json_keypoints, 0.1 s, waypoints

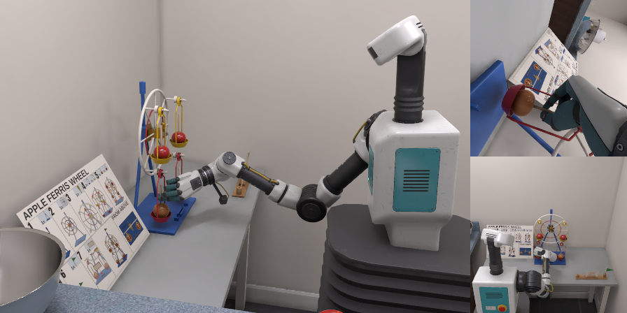R 700 -194 119, 94 1 -34, 0 100 5, 0, tips 15 37 124, 17 54 126, 7 44 67, -10 42 59, -21 40 53. Base. Camera 270 1072 738, 14 -93 -34, -98 -17 4
{"arm": {"points": [587.6, -195.3, 160.4, 700.3, -203.5, 118.7, 700.3, -183.5, 119.7], "thumb": [15.4, 37.4, 124.0], "index": [16.7, 54.1, 125.6], "middle": [6.7, 44.4, 66.8], "ring": [-9.6, 41.8, 59.1], "little": [-21.3, 40.3, 53.2]}, "base": [0.0, 0.0, 0.000]}

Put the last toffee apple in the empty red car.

{"arm": {"points": [588.0, -194.3, 157.8, 700.6, -202.3, 115.9, 700.7, -182.3, 117.0], "thumb": [16.1, 41.9, 122.3], "index": [17.0, 49.1, 123.2], "middle": [6.7, 44.5, 66.7], "ring": [-9.8, 41.1, 59.0], "little": [-21.0, 40.3, 53.1]}, "base": [0.2, -0.5, 0.000]}
